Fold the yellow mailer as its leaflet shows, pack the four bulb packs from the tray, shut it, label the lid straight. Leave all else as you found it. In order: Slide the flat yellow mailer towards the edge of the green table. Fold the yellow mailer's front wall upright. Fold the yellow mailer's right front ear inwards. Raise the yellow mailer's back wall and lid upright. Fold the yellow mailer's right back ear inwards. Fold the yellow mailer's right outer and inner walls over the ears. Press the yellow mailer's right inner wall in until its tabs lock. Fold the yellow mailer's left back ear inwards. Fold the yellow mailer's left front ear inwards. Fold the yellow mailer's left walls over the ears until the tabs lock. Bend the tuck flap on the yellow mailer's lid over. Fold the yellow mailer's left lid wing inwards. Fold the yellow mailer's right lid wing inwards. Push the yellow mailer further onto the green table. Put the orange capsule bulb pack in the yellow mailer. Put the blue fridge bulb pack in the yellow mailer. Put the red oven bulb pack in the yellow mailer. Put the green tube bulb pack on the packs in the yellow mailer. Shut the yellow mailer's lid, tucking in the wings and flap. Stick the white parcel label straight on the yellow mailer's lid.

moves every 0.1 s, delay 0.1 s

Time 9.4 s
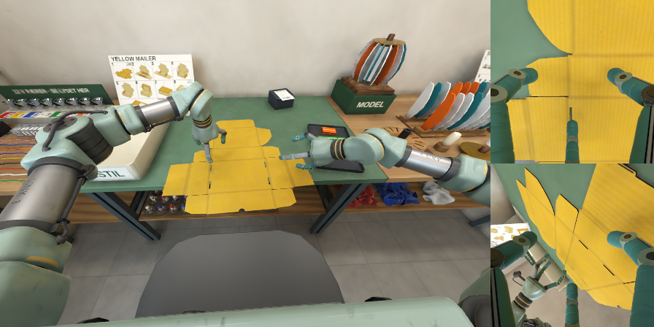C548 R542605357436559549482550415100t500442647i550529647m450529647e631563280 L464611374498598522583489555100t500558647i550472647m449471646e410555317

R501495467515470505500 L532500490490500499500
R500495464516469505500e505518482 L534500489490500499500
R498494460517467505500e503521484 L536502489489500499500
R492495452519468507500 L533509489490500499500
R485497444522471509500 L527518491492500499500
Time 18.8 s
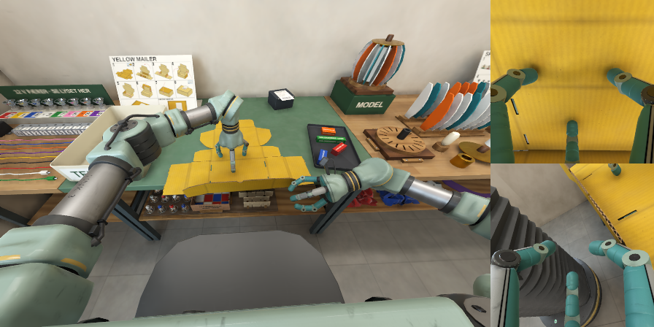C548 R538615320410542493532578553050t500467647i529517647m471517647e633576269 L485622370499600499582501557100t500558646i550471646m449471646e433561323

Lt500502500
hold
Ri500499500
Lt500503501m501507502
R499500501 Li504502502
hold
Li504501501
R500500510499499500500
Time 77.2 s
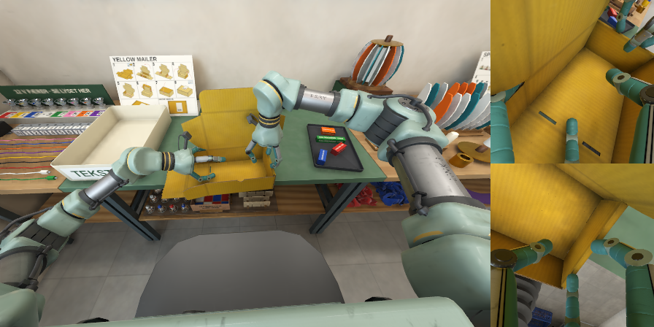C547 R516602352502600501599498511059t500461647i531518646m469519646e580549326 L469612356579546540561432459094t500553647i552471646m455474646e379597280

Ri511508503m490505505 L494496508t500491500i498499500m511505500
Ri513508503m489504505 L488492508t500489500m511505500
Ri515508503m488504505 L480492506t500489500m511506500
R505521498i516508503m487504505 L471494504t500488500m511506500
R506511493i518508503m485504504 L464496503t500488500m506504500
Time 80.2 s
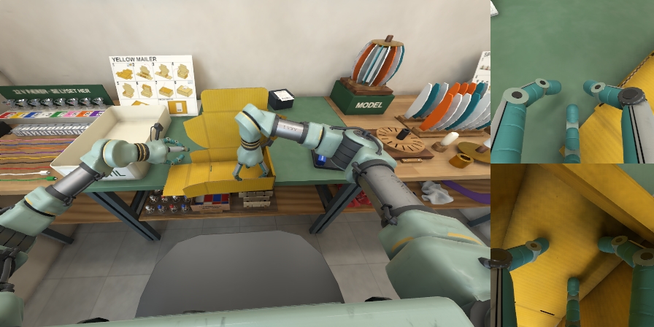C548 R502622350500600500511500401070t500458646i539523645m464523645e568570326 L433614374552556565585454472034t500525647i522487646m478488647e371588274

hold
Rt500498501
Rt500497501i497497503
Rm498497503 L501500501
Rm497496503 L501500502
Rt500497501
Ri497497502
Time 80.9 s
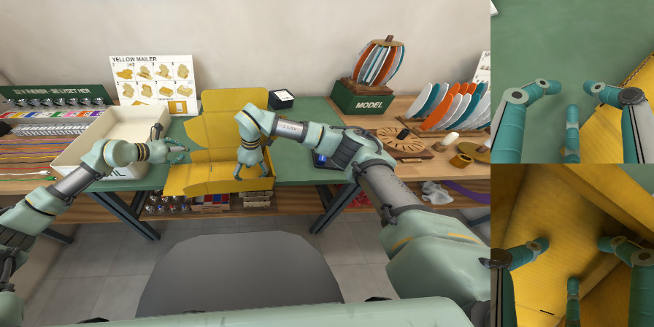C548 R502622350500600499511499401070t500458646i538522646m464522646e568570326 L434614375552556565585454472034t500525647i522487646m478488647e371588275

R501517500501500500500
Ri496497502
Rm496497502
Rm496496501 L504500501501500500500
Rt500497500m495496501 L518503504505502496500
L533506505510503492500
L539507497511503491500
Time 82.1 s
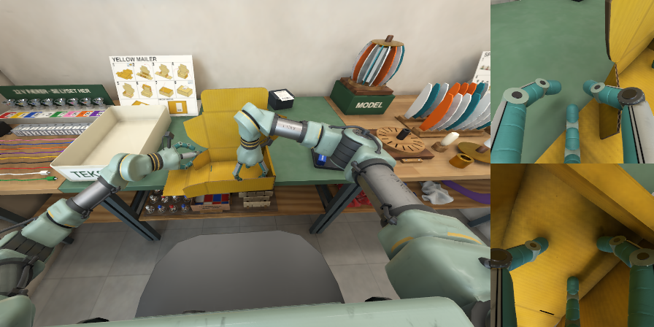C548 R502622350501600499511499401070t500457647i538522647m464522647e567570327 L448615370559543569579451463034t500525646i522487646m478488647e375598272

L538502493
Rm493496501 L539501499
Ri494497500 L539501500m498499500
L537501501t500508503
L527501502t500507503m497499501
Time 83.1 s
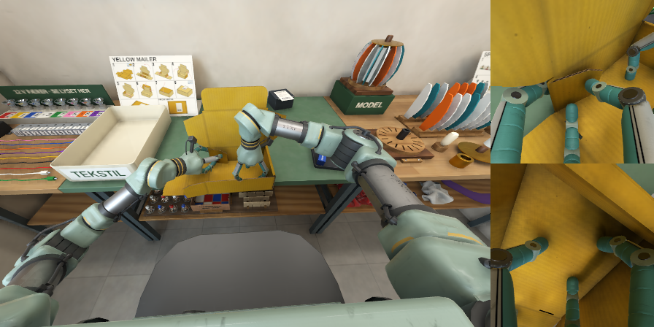C548 R502622350500600500512500401070t500457647i538522646m464522646e567570327 L467616366559542569579451463036t500528648i523486647m480488646e385607277

L491501499t500508500i506498500m487494501
L473501498t500509499i507497499m486493500
L456502493498502500500t500509499i507497499m485493501
Rm492496501 L445503487495505499500t500505499i503498500m486491501
Rt500499500 L445503478491509498500t500502499i500499500m486490501e457463471
L451503469487514496500m492492502e463468470
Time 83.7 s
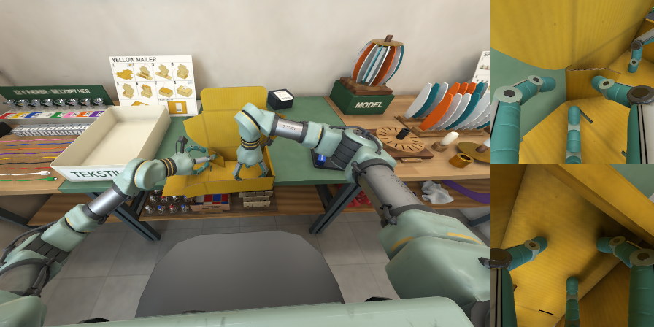C547 R502622350500600500512500401071t500455647i537522646m463521646e567570327 L458615365560543567578450462049t500537647i529484646m475489645e377602272

L458503461484518495500t500494499i494503498m502498500e472477471
Rm492496502 L465502449482522493500t500488498i487507496m509502498e477481471
Rt500502500i495496500m500497501 L471500439482525492500t500483496i482511493m514506495
Rt500506499i492495499m507495499 L478498429484524491500t500501501i505498502m491494503
Rm508495499 L484498423488522491500m488493504
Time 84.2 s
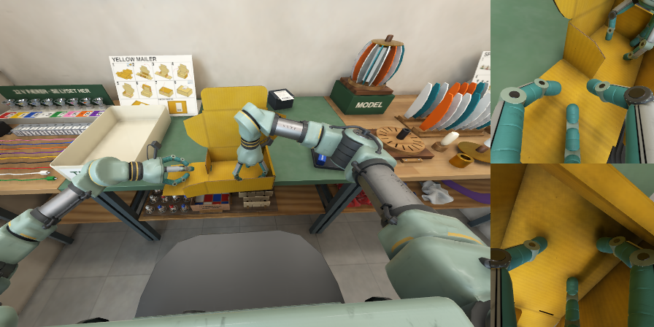C548 R502622350500600499511499401071t500456646i537522646m463522646e567570327 L442616348576550542565437457029t500527644i518489643m483490643e366591261

L490500419491519492500
Rt500505500 L495502417494517493500t500503501
L504502425495514494500
L513501437496511495500
Rt500503500i493494500m501498501 L528500459497508496500i500499500
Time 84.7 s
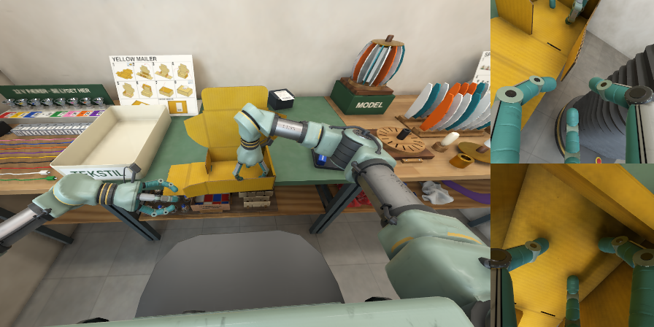C548 R502622350501600500510500401068t500458646i539524645m467520645e568570327 L439617317588545516547426452050t500533647i528484647m471484647e358582244

Rt500502500i494495500m499500501 L540500479
Ri495496501m498501502 L537500493
Rt500501500i496496501
Rt500500501m497501502
Ri497497502m496501502 L503499500
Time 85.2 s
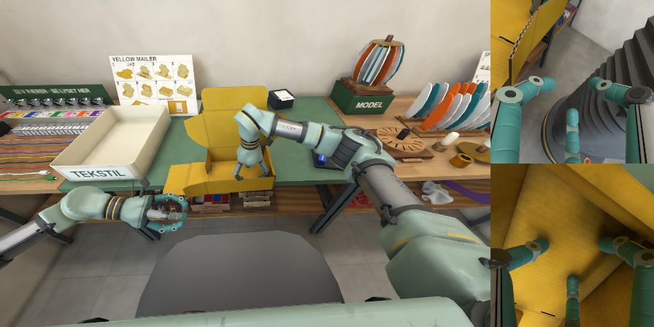C548 R502622350500600500511500401067t500458646i539524645m468519645e567570326 L450617306590542508541423451050t500533647i528483647m471484647e359584243

hold
Rt500499501
L500499510
L498500530
Ri498497501 L497500547
L497500555
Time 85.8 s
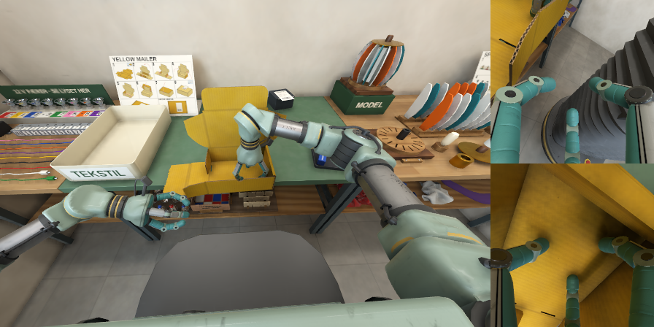C548 R502622351501600501511501401067t500458646i539524645m468519645e567570327 L450617308590542508540423451050t500533647i528483647m471484647e360586245

L501499551
L508499543
Rm495502501 L517499532
Rm495502502 L527500518
L533500507i501500500
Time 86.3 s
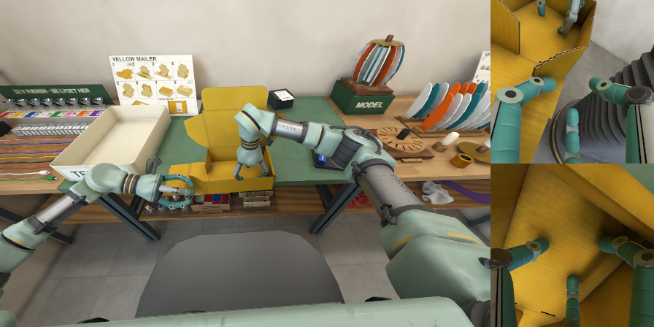C548 R502622350500600501510501401067t500458646i539524645m468519645e568570326 L451617327590542508540423451050t500533647i528484647m471484647e367593260

L536500502i502500500
L536500501499500500500
L535500503496498500500
L534501502488495499500
L532502501477490498500
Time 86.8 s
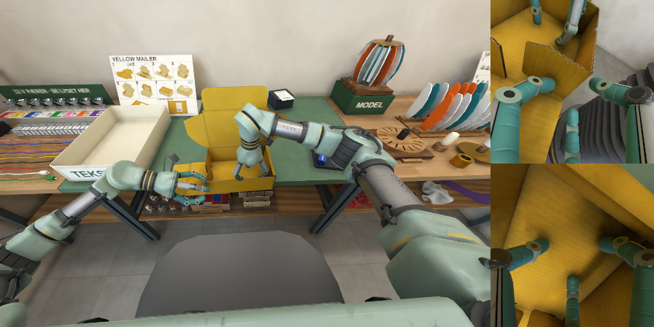C548 R502622350500600501510501401067t500458646i539524645m468519645e568570326 L464617329590542508541422452050t500533647i528483646m471484647e372598266

L529502498468485497500
L525502495462482497500i501501500
L518501494466484498500i500501500
L511501496476489498500
L506500498i498500500
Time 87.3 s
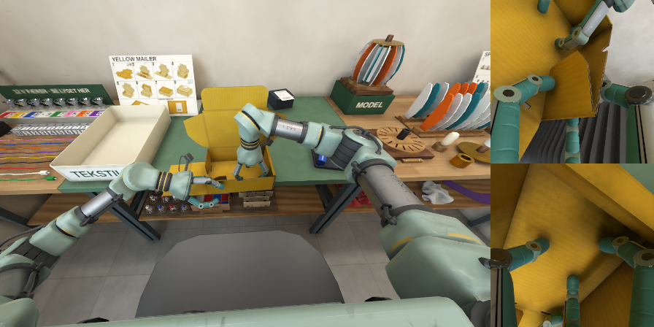C548 R502622350500600501511501401067t500458646i539524645m468519645e568570326 L474618328590543508543411487051t500533647i531484647m471484647e377601270

hold
hold
Li497500500
hold
hold
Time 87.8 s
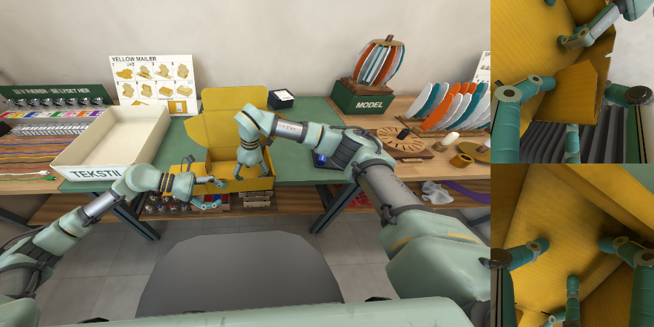C548 R502622350500600501511501401067t500458646i539524645m468519645e567570326 L476618327590542508542409504051t500533647i530484647m471484647e377602270

Li498499500
L498499500501501501500t500504500i502497500m497498500
L485499499507503501500t500505500i503496500m496497500
L469499498513506501500i504496500
L454500496512505501500m498499500
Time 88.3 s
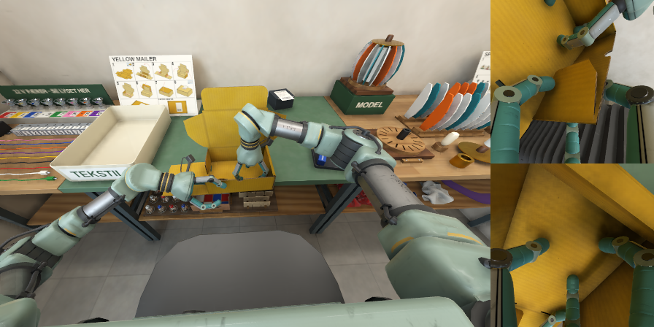C548 R502622350500600501511501401067t500458646i539524645m468519645e567570326 L475618327590543508543410502056t500536647i531482647m469482647e377601270

L446500493507502500500i501498500
L447501488498493497500i500499500
L452502481491485494500i500501500
L459504475485476490500
L465505471483471488500
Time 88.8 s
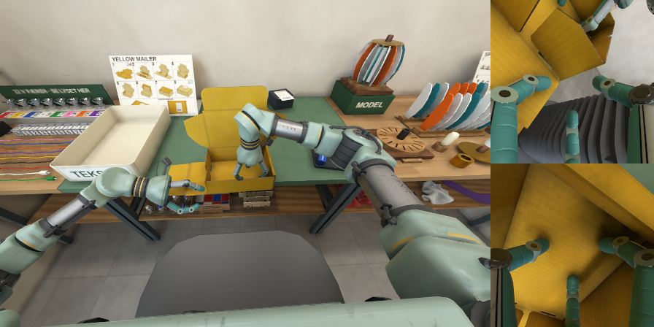C548 R502622350500600501511501401067t500458646i539524645m468519645e568570326 L456618324591541512541409496061t500538647i533480647m467481647e367595257

L469510471482469486500
L472518474482469485500i499497500
L475533482483469484500i500495500
L478545491486471482500i500498500
L481559499489472481500i500499500
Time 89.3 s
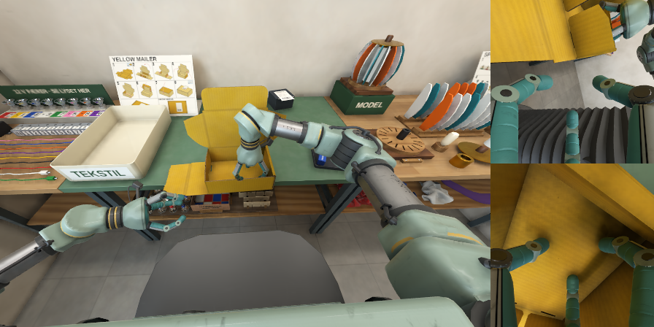C548 R502622351500600501511501401067t500458646i539524645m468519645e568570327 L443623315587530540519406530060t500538647i533482647m467481647e360588232

L483565504491474481500
L489551504494481486500
L495531502
L499512501
hold
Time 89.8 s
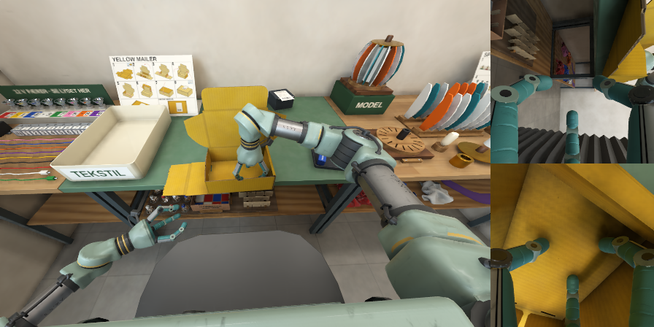C547 R502622351500600501511501401067t500458646i539524645m468519645e568570327 L437643316576518562487410542060t500538647i533481646m467481647e373608217

hold
hold
L500498514
L499496527
L498489534
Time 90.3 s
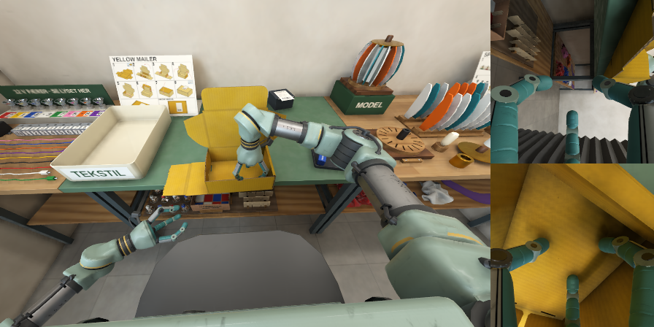C547 R502622351500600501511501401067t500458646i539524645m468519645e568570327 L436644318576518563486410542060t500538647i533481646m467481647e374609217

L499480531
L501467520
L503457511500500501500
L507451506502503503500
L511450506505506505500
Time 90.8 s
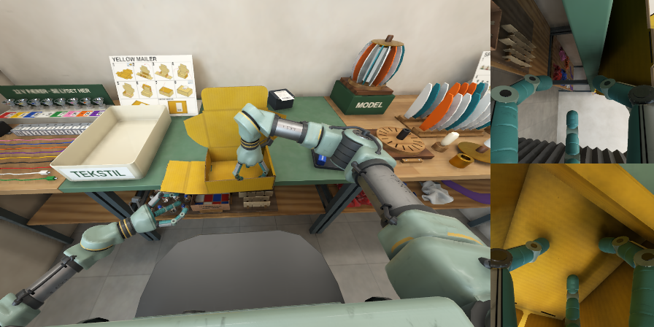C548 R502622351500600501510501401067t500458646i539524645m468519645e568570327 L436634327576518563487410542060t500538647i533481646m467481647e370606226

L514455509510510509500
L516461513514514512500
L517469516516516515500
L519474520516518517500
L522476525515519518500
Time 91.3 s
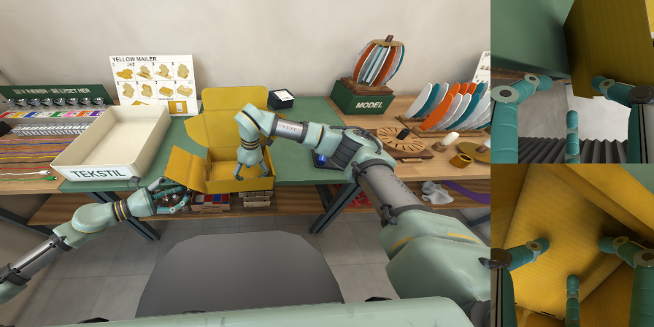C548 R502622351500600501510501401067t500458646i539524645m468519645e568570327 L442618331582520554505404528059t500537646i533481646m467481647e364596236

L527477530513520518500t500502501
L530479533509522517500
L532482533504524516500
L532485529500525516500t500502500
L531488524498524517500t500502500
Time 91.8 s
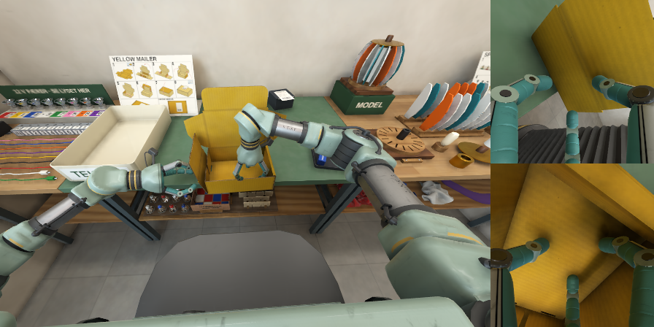C548 R502622351500600501510501401067t500458646i539524645m468519645e568570326 L452611341589533532532406509059t500537647i533481646m467481647e366593258

L528490517497521519500t500502500
L524492511496517522500
L520493506496511525500t500504501
L516494503496506528500
L512495501496502530500t500503501
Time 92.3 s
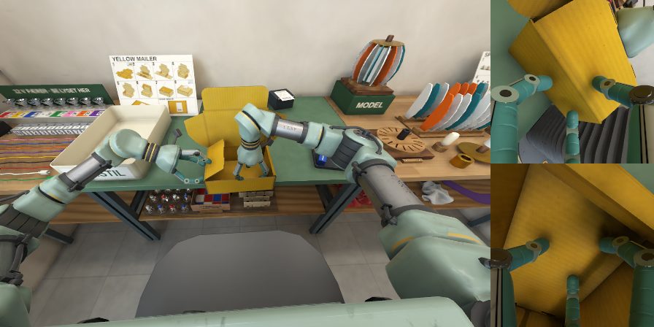C548 R502622350500600501510501401067t500458646i539524645m468519645e568570326 L461608346582557508557418502060t500538646i533481646m467481647e374585282

L509496501497501531500
L509498501497500532500
L508499501498500532500t500501501
L508502500498499531500
L508504500498499531500
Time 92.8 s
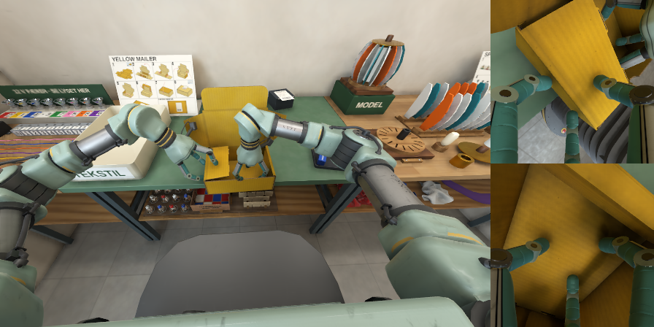C548 R502622350500600501511501401067t500458646i539524645m468519645e568570326 L463607346556583505583444503061t500539647i533481647m467481647e380571296

L508508500497500531500
L508510500497500531500t500500501
L507514500497500531500t500499500
L506517500498500530500
L504515500498500522500
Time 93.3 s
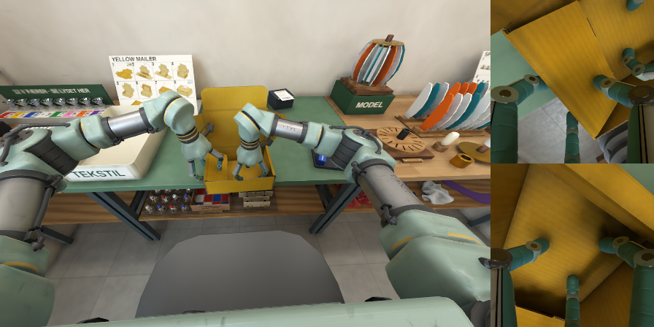C548 R502622350500600501511501401067t500458646i539524645m468519645e567570326 L465611346515599502599485505060t500539647i533481647m467481647e394557309

L502510501499500513500
hold
Li500501500
Lt500499500
Lt500499499
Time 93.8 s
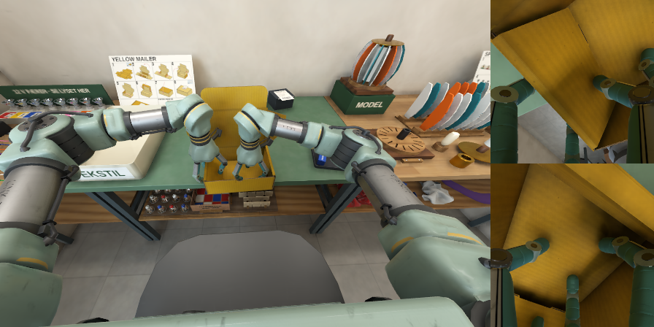C548 R502622350500600501511501401067t500458646i539524645m468519645e567570326 L465614346499600501600501505060t500539647i533481647m467481647e403553315

hold
L500503500i496503500m505503500
L499505499t500500501
L499508499i496503500m505503500
L498510499t500501500i496503500m505503500
L498511500i496503500m505503500
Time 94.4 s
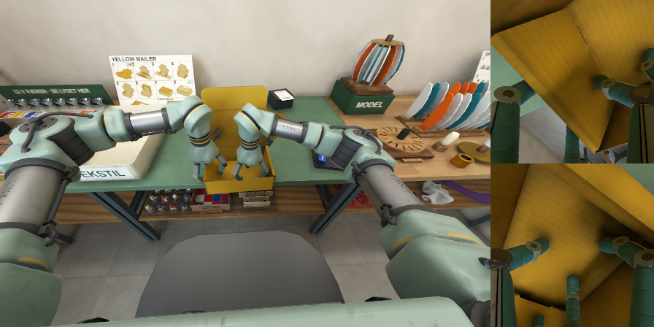C548 R502622350500600501511501401067t500458646i539524645m468519645e567570326 L465615346499600501600501505055t500539647i529483647m472484647e402553314

L498511500i496503500m505503500
L498511500500499500500i496503500m505503500
L498511500i496503500m501501500
L497511499t500500501i496503500
L497511499i495503500
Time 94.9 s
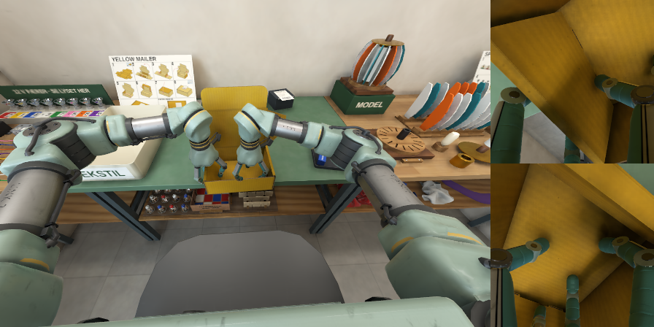C548 R502622350500600501511501401067t500458646i539524645m468519645e567570326 L464619346499600501600500506047t500541646i524486647m477487647e402556314

L497509499i495503500
Lt500499500i495503500
L498503500i495503500
L498501500i495503500
L498501500i495503500
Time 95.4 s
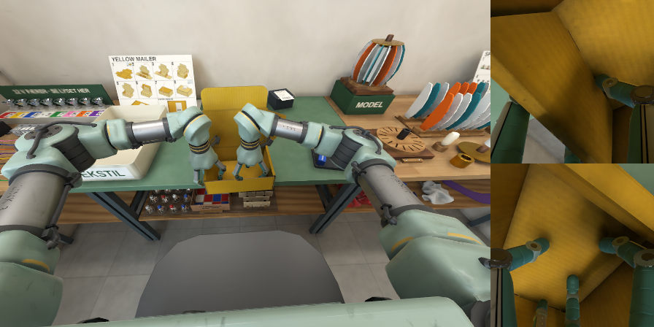C548 R502622350500600501511501401067t500458646i539524645m468519645e567570326 L463622346500600501600500506043t500542647i517490647m477487647e401558313

L498500500i495503500
L498500500i495503499
L498499500i494504499
L499498500i494504499
L499497500
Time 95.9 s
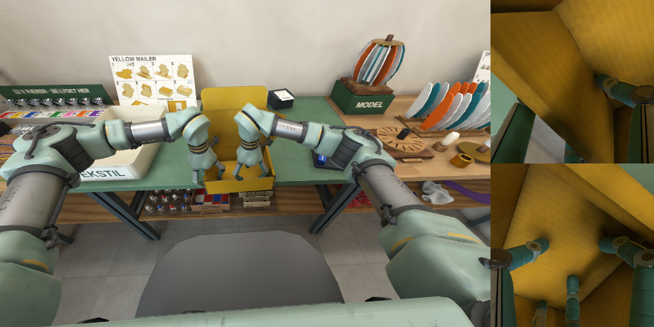C548 R502622350500600501511501401067t500458646i539524645m468519645e567570326 L462622346500600501600500506039t500543647i511493647m477487647e400558313

L500496500i495503499
L500495501t500498499i495504499
Li495504499
Lt500488497i489508492m513507494
L501498500t500478494i479514482m524514487
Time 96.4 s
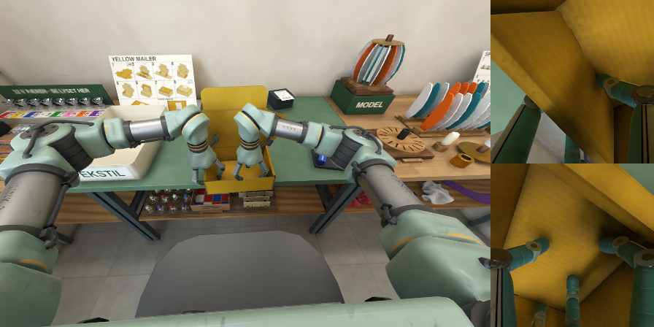C548 R502622350500600501511501401067t500458646i539524645m468519645e567570326 L462621346499600501600501506036t500543647i506495648m477487647e400557313

Lt500471490i472518473m530517480
Li477516478m521512486
Lt500476491i475518477m519510487
Lt500478492i474518477m519510488
Lm520510487
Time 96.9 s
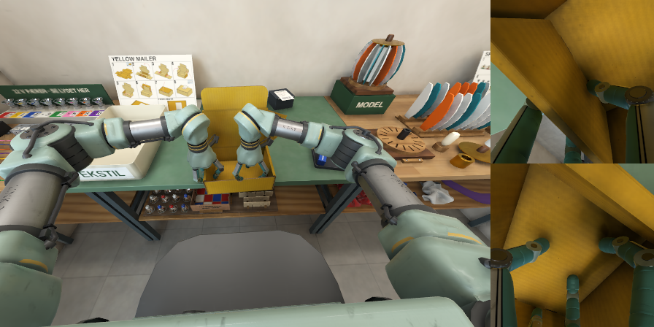C548 R502622350500600501511501401067t500458646i539524645m468519645e568570326 L462621346499600501600501506010t500527644i501498643m491497640e401557313

Lt500485494i473516476m521510487
Lt500487495i471516475m522510486
Lt500486494i472517475m523510485
Lt500486494i471517474
Lm525510483
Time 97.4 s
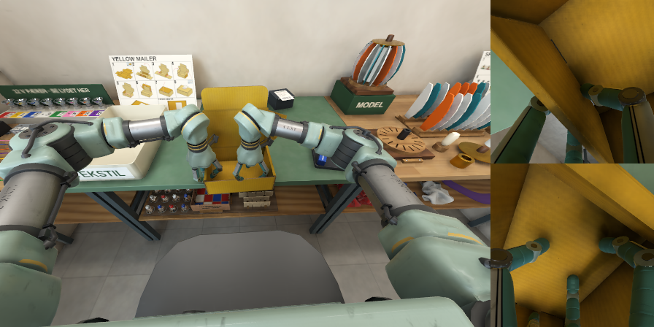C548 R502622350500600501510501401067t500458646i539524645m468519645e568570326 L462620346499600501600501506003t500520642i500500645m491499642e400556313

Lt500490496i477513481m519508488
Lt500497498i492505494m507503496
L504500499t500501500i500500499m499500500
L504501500t500502500i502499500m498499500
L503502500t500503500i502500499m498500499
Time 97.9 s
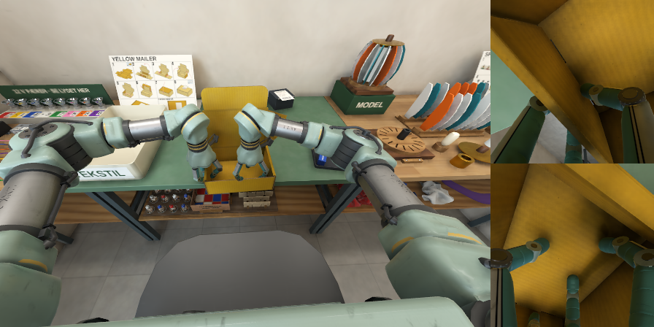C548 R502622350500600501511501401067t500458646i539524645m468519645e568570326 L462620346499600501600501506006t500520643i501498646m490498643e400556313

hold
Lt500500499
Lt500497500
Lt500495500i501503500m499502500
Lt500494500i501504500
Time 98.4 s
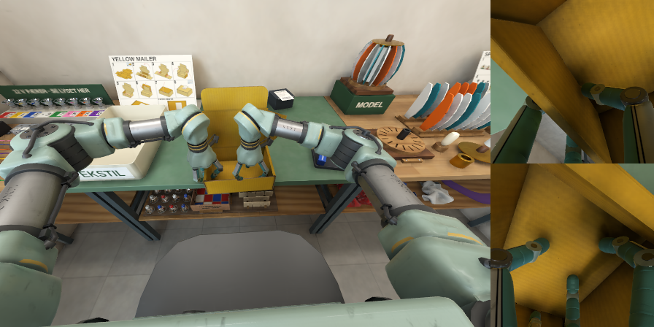C548 R502622350500600501511501401067t500458646i539524645m468519645e568570326 L462621346499600501600501506009t500521642i503496645m488496642e400557313

Lt500494499
Lt500494499m498503500
Lt500494498i501505499
Lt500494498
Lt500494498i501506499
Lt500493497m498504500
Li502507499
Lt500504502i503504500m493495504
Lt500497499i491508493m505501499
Lt500488494i481514484m517507490
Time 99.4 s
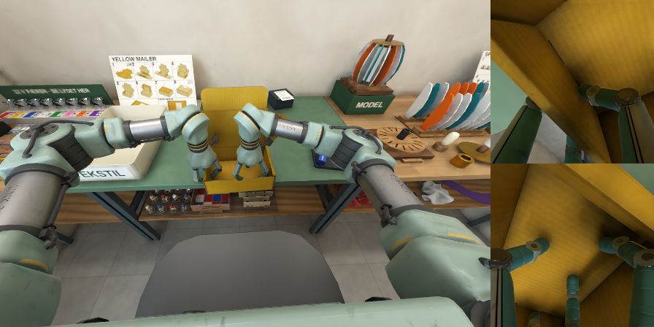C548 R502622350500600501511501401067t500458646i539524645m468519645e567570326 L462620346499600501600500506008t500517644i503496646m487495643e400557313

Lt500480489i474518475m527513481
Lm523511484
Lm522511484
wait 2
L501504500t500491496i486510490m512506493
L501510500t500500501i499500500m501500500
L501515500t500502500i501499500m499499500
L501518499t500503500i502499500m498499500
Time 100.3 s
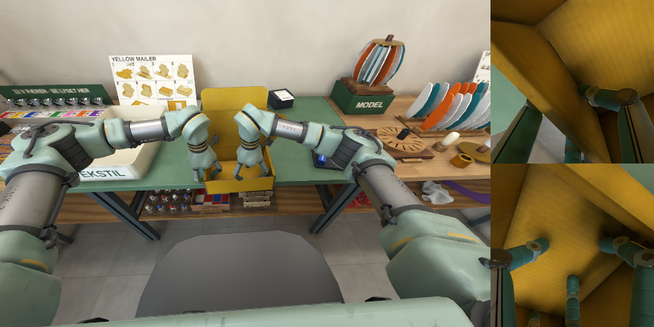C548 R502622350500600501511501401067t500458646i539524645m468519645e567570326 L462621346499600501600500506004t500516643i501496644m490496642e400557313

L500510500t500504499i503499499m498499499
L499504500t500511502i512496500m492496501
L499500500t500526505i529488501m480489503
L499494500t500531505i535485500m480489503
L500484500t500533505i527488500m488492502
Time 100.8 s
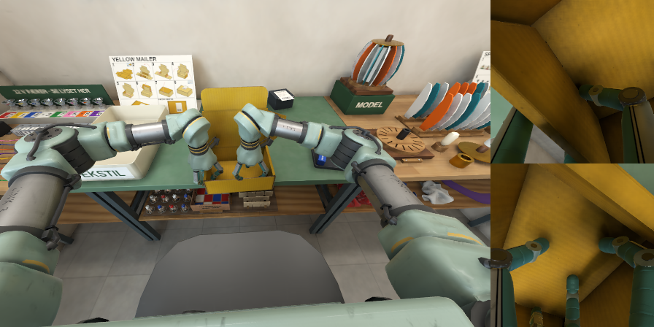C548 R502622350500600501511501401067t500458646i539524645m468519645e567570326 L462623346500600501600500506015t500518641i507492644m484492643e400558313

L500474500t500526502i509496501m496497501
L500463500t500505501i499501502
L499457500t500489501i495502502
L499454500t500483500
L502453500t500487500i498501500e504472501
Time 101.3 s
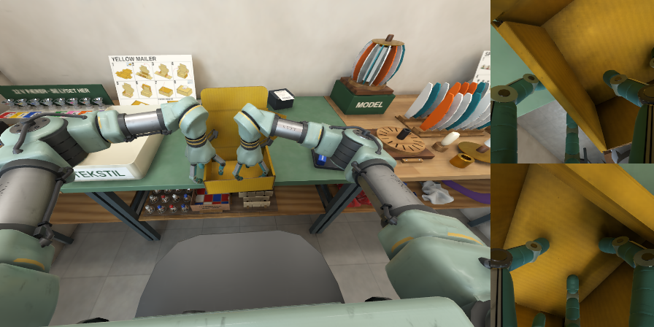C548 R502622350500600501511501401067t500458646i539524645m468519645e567570326 L462615346500600501600500506069t500552647i534481646m469482646e400552313

L511462501t500493499e510478504
L521474501t500497500e518486508
L521491501e518498509
L515504501e513506507
L507513501e507509504
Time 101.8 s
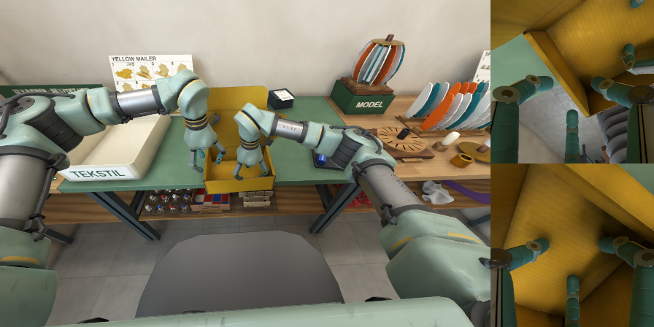C548 R502622350500600501511501401067t500458646i539524645m468519645e567570326 L466600346499600501600500506056t500536647i531482647m469482646e404543315

L502516501e503510502
L500518500e501511501
L499520500e501513501
L499525500m499499502e500518501
L499529500
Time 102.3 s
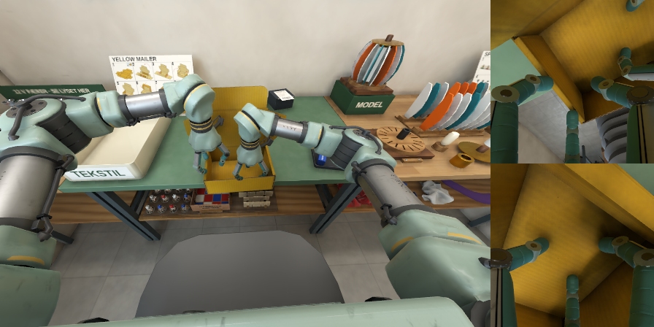C547 R502622351500600501511501401067t500458646i539523645m468519645e567570327 L468603346499600502600501506056t500536647i532482646m469483645e405545316

L498529500i499500502
Lm499499504
Lm499499505
hold
Li498500504m499499506
